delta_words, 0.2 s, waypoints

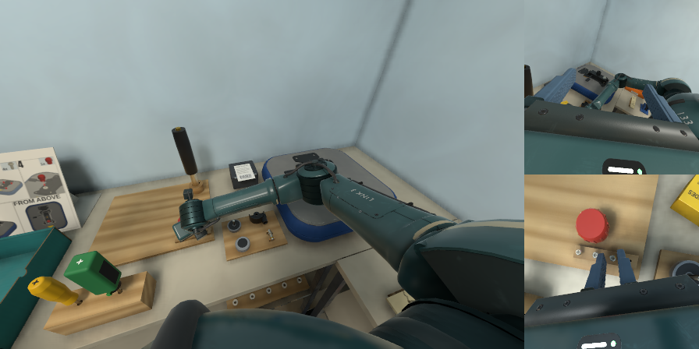R -225 519 346, -30 87 39, 78 -1 62, 20. L -317 38 166, 82 7 57, 57 -15 -80, 110. Base. Head -21 39. Camera 569, 0 63 78, 100 0 0

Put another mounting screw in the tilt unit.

R left 2 down 8 away 3 tipaway 0 L right 0 B500500500 E500499
